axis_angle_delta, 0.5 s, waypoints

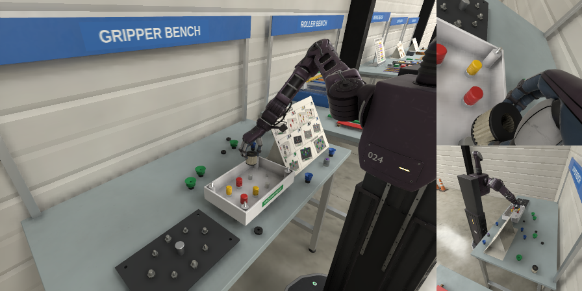R 181 -430 164, 0 0 -100, 97 -25 0, 37, tips 12 14 104, 20 64 105, 5 63 105, -8 36 47, -18 35 42. Base. Camera 691 189 635, -44 -76 -47, -86 51 -3

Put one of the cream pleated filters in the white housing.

position: -0.1 -0.2 -5.1; gripper: 2.2; thumb: 0.1 1.6 -0.3; index: -0.1 -0.8 -0.1; middle: 0.0 -0.7 -0.2; ring: 0.0 -0.1 0.1; little: 0.1 -0.1 0.1
base: 0.0 0.0 0.0
